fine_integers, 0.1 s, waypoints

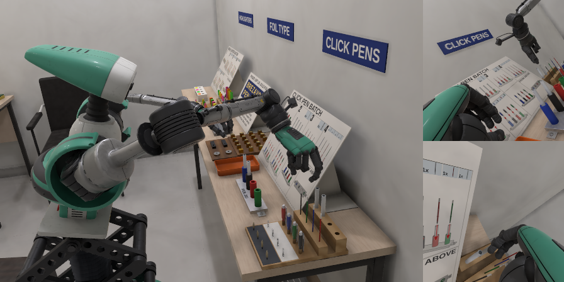R 647 -213 956, 2 -4 -100, 58 -81 5, 45, tips 15 17 125, 24 77 125, 6 77 125, -10 40 66, -22 39 59. L 503 195 939, 44 -52 -74, -56 48 -67, 8, tips 15 -35 125, 21 -58 125, 4 -59 126, -12 -59 122, -28 -61 110. Base. Camera 301 -1034 1446, 11 91 -40, 98 -16 -8
64652,-21349,95590,29444,9420,149,4546,1497,1658,12472,2382,7700,12541,586,7708,12529,-1022,3982,6620,-2168,3915,5940,50267,19509,93908,-10890,25195,-10244,831,1538,-3520,12458,2099,-5847,12531,410,-5856,12555,-1246,-5909,12178,-2762,-6092,10952,0,0,0

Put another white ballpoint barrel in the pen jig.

67612,-26761,94716,29419,9261,311,4573,1495,1620,12466,2387,7746,12531,585,7750,12543,-1026,3983,6581,-2120,3963,5906,50259,19510,93917,-10894,25236,-10164,827,1528,-3479,12460,2100,-5795,12593,407,-5886,12554,-1247,-5903,12180,-2756,-6088,10953,10,48,7
